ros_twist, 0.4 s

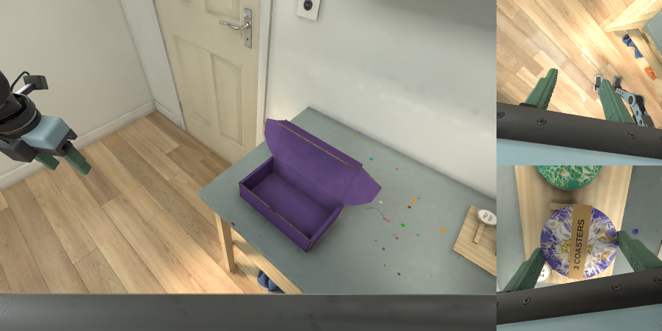R 335 -646 73, -9 -15 -98, -89 45 1, 101. L 432 358 246, 13 0 -99, -16 -99 -2, 60. Base. Head 0 50. Camera 120 0 616, 64 0 -76, 0 -100 0

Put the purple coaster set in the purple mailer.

right_twist: {linear: {x: 0.010, y: 0.083, z: 0.107}, angular: {x: -0.02, y: 0.00, z: 0.22}}
right_gripper: {position: 0.095}
left_twist: {linear: {x: 0.000, y: 0.000, z: 0.000}, angular: {x: 0.00, y: 0.00, z: 0.00}}
left_gripper: {position: 0.060}
cmd_vel: {linear: {x: 0.000, y: 0.000}, angular: {z: 0.000}}
head: {pan: 0.00, tilt: 0.00}
